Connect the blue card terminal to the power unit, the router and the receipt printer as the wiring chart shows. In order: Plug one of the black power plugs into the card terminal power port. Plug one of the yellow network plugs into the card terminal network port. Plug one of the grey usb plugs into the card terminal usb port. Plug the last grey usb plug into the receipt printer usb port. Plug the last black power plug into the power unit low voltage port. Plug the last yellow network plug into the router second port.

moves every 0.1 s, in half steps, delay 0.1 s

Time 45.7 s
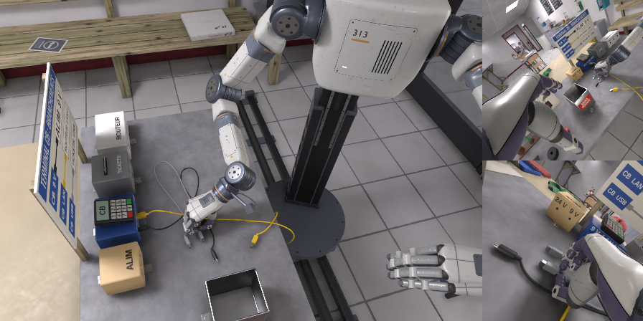C551 R480739373476594478415468457002t517530606i519550608m506543574r490540567l479539559e497689476 L590650310470594517593533484096t515512623i521394624m504394625r487393622l472396602e660634364

Rt501513494i502490493m500500497r500500497l500500498
Rt502519490i503485488r500500497l500500497
R498502500t502519489i504483487m500500497r500500497e494496499
R498496500t502519489i504482486m500500497r500500497l501501497
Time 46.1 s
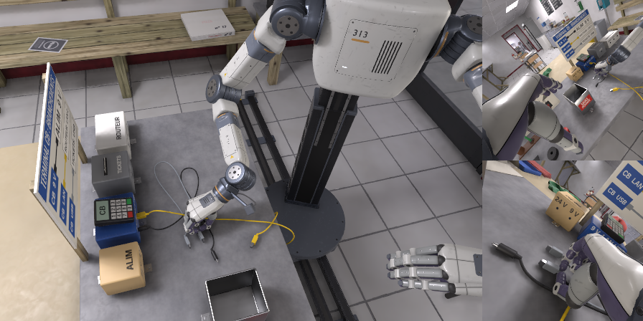C551 R480739374476594478415468457000t518534606i520550608m506543572r490540564l479539557e496689476 L590650310470594517593533484096t515512623i521394624m504394625r487393622l472396602e660634364

R498486500t502519488i504481485m500500497r500500497
R498474500t502520488m500500497r500500497l501501498
R500462500i505481484m500500497r500500497l500500498
R502460500
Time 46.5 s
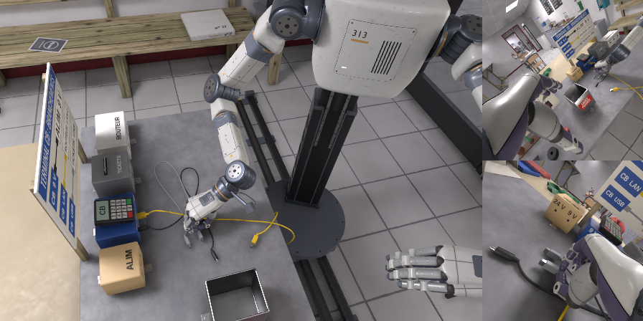C551 R479735373475594478416468457000t518534607i519550609m506543568r490540560l479540554e495688476 L589650310470594517593533484096t515512623i521394624m504394625r487393622l472396602e660634364

R500468500t503521486i505481483m500500497r500501497l500500498
R498482500
hold
R500498500m500501498r499501499l500501499
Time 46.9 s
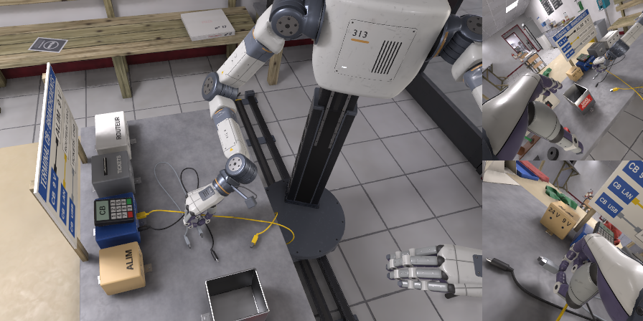C551 R479729374475594478416467457000t518534607i519550609m506543565r490541557l479540552e494687477 L589650310470594517593533484096t515512623i521394624m504394625r487393622l472396602e660634364

hold
hold
R498494502497506493500m500501499r500502499l500501499
R493488505494512487500
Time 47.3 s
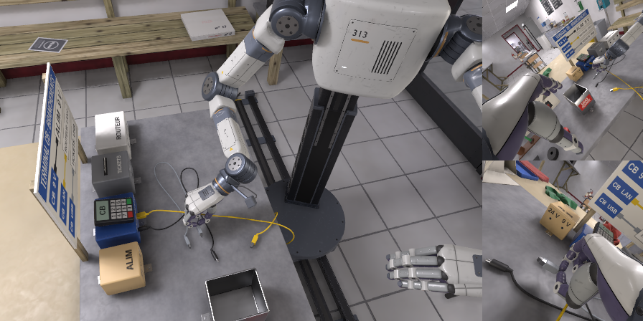C551 R479729374475594478415468458000t518534607i519550609m506545563r490541557l478541551e494687477 L589650310470594517593533484096t515512623i521394624m504394625r487393622l472396602e660634364

R484478511489520475500
R476470516485528464500e497496514
R473468521482534458500e499498514
R469470524480538455500e507502516
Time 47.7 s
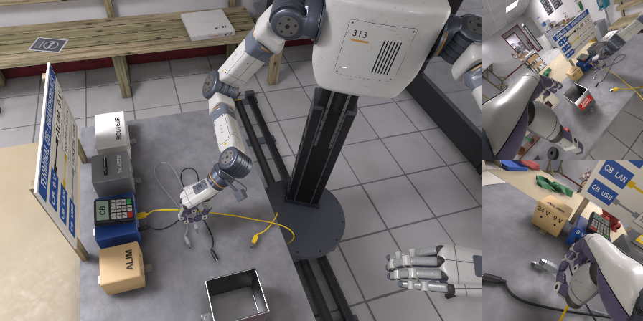C551 R475723376494595470403487479000t518534607i519550609m506545562r490543556l478542550e494687479 L589650310470594517593533484096t515512623i521394624m504394625r487393622l472396602e660634364

R468476526480538455500e513504519
R466480528480538455500
R466488530482536456500
R463492531482536456500
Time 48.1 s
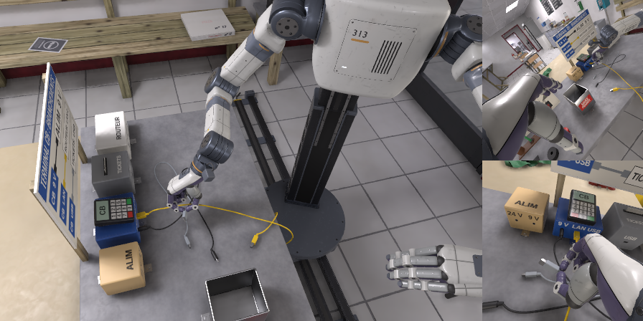C551 R470719381512590457401515503000t518534607i519550609m506545562r490543556l478542550e498688483 L589650310470594517593533484096t515512623i521394624m504394625r487393622l472396602e660634364

R465496532482536456500
R466500530480538455500
R466506530480538457500e523510509
R466510530480536455500
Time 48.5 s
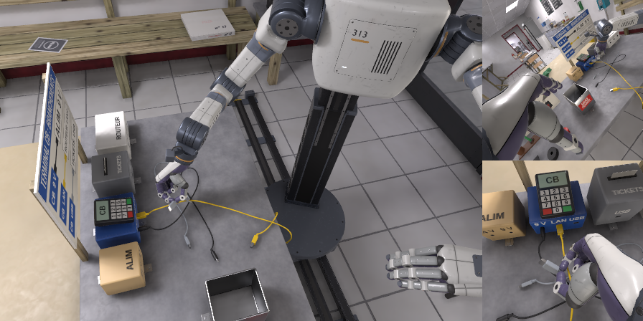C551 R463718387526576440415547524000t518534607i519550609m506545562r490543556l478542550e503690485 L589650310470594517593533484096t515512623i521394624m504394625r487393622l472396602e660634364

R466516528482536456500
R468520526482536456500
R471524523480538455500
R472528519480538455500
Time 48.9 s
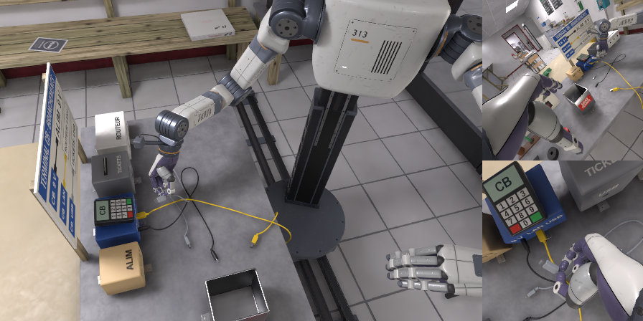C551 R456721392529557423443575534000t518534607i519550609m506545562r490543556l478542550e508693484 L589650310470594517593533484096t515512623i521394624m504394625r487393622l472396602e660634364

R473532515480536457500
R475536511481534460500
R476538507485530464500
R477532502489522473500
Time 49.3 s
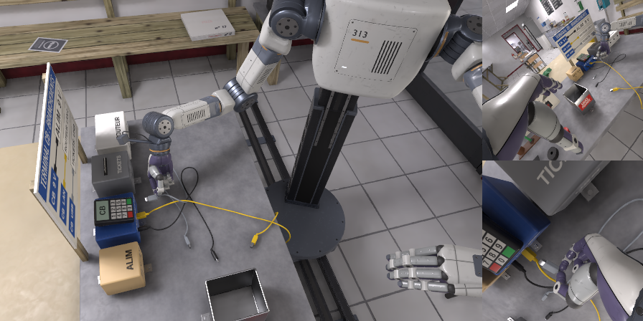C551 R450727395522537410479592532000t518534607i519550609m506545562r490543556l478542550e512695479 L589650310470594517593533484096t515512623i521394624m504394625r487393622l472396602e660634364

R484522499495514485500
R490512498
R494506501
R496502499500500500500
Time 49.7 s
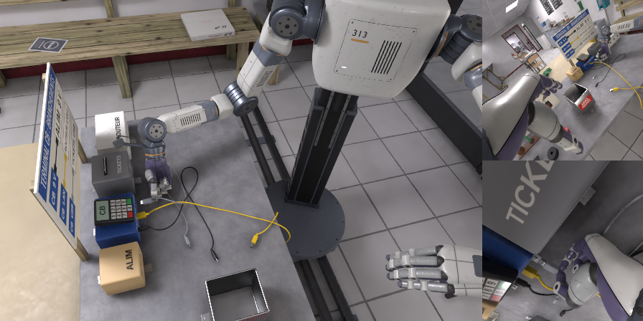C551 R447731395517531407491595530000t518534607i519550609m506545562r490543556l478542550e511695477 L589650310470594517593533484096t515512623i521394624m504394625r487393622l472396602e660634364

hold
R500498500
hold
R498498500496500497500
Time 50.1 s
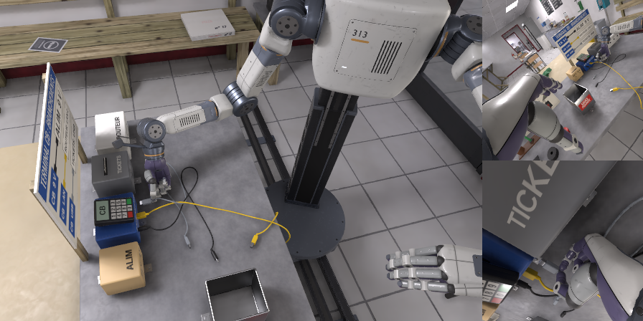C551 R447731394517531407491595530000t518534607i519550609m506545562r490543556l478542550e511695476 L589650310470594517593533484096t515512623i521394624m504394625r487393622l472396602e660634364

R496498499493500493500
R492498498493502486500
R492496498491502484500
R492496498491502484500
